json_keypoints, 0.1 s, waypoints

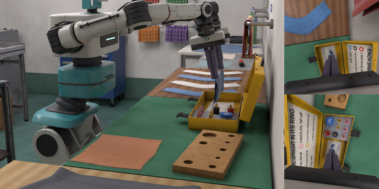R 584 -1 974, 22 7 -97, -98 -1 -22, 2. L 586 213 974, 22 -7 -97, 97 0 22, 2. Base. Camera 740 -1544 1265, -28 93 -23, 96 28 -1
{"right": {"points": [557.9, -9.7, 1090.8, 594.9, -1.3, 976.5, 573.2, -1.4, 971.6]}, "left": {"points": [559.4, 221.2, 1091.0, 596.9, 213.4, 976.7, 575.3, 213.5, 971.8]}, "base": [0.0, 0.0, 0.000]}

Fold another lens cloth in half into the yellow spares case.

{"right": {"points": [602.4, -8.2, 1066.5, 635.1, 0.4, 951.0, 615.4, 0.3, 947.1]}, "left": {"points": [604.1, 222.7, 1066.7, 637.1, 215.1, 951.2, 617.5, 215.1, 947.3]}, "base": [0.0, 0.2, 0.000]}
